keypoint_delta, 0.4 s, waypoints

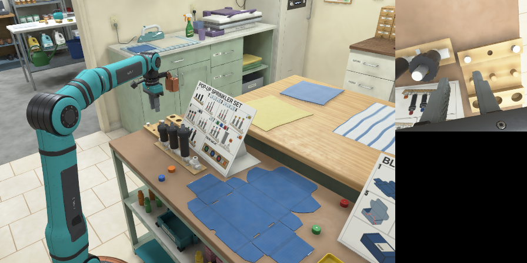R -229 616 1334, 0 100 -1, -61 1 79, 33. Base. Camera 793, -2 49 87, 100 4 0

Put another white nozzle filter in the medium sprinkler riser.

R440563601500501500500500500 B500500500
